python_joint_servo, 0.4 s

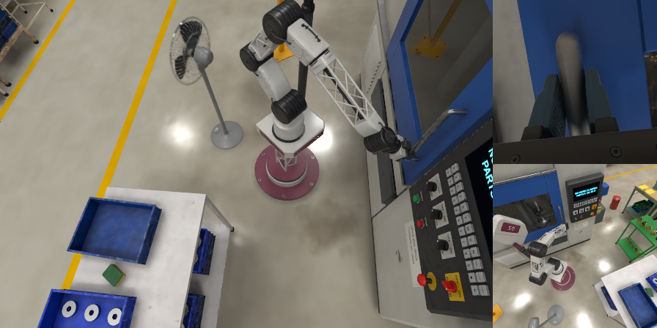R joints -3 -45 73 93 -106 -35 83, 650 141 198, 58 58 -56, -71 71 0, 22. Camera 729 -651 1305, -42 17 -89, 61 78 -14
arm.servo_j([-0.060, -0.787, 1.276, 1.628, -1.855, -0.607, 1.449])
arm.gripper.move(0.022)

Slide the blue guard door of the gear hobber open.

arm.servo_j([-0.096, -0.810, 1.265, 1.665, -1.845, -0.577, 1.460])
arm.gripper.move(0.001)
